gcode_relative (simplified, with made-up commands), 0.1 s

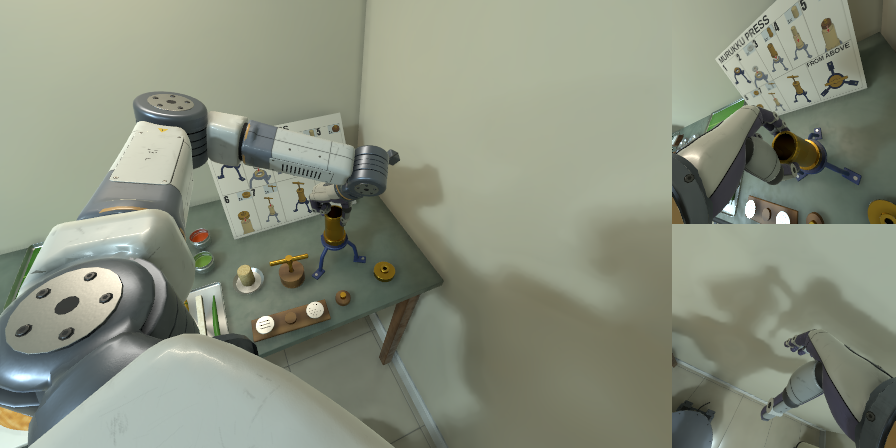R 291 -200 515, 0 0 -100, 87 -50 0, 96, tips 15 -12 123, 21 106 124, 4 106 125, -13 107 122, -28 104 102. L 496 364 179, -1 0 -100, -10 -99 0, 44, tips 15 -16 124, 24 -75 125, 6 -74 125, -10 -40 65, -21 -39 58. Base. Head 39 47. Camera 113 49 684, 53 42 -74, 62 -78 0

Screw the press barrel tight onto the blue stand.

T2 G91 G1 X-0.3 Y0.7 Z-0.1 A-0.2 B0.0 C-11.4 S28.0
T2 M100 (ring) 0.0 0.0 -1.3
T2 M100 (little) 0.1 -1.0 -1.3
